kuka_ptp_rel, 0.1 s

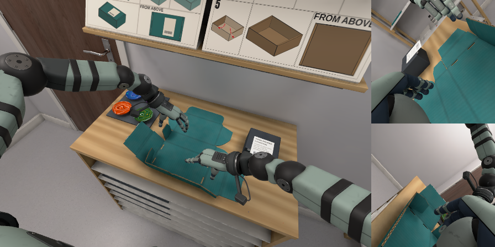R joints 106 52 49 112 5 -23 -107, 434 -79 111, 3 37 -93, 8 92 37, 60, tips 13 -11 103, 13 88 104, 5 37 63, -8 34 56. L joints 105 26 53 77 20 -36 -102, 564 71 107, 2 -6 -100, -11 99 -6, 81, tips 13 11 103, 18 -89 104, 3 -89 105, -11 -90 102. Torso joints 783. Base. Camera 153 -125 645, 62 22 -75, 36 -93 2

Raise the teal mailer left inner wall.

R: PTP_REL {A1 0.01, A2 -0.02, A3 0.01, A4 0.05, A5 0.01, A6 0.07, A7 0.02}
R: GRIP(60.3)
L: PTP_REL {A1 -2.41, A2 -3.83, A3 -1.35, A4 -5.17, A5 -0.65, A6 -2.24, A7 -1.03}
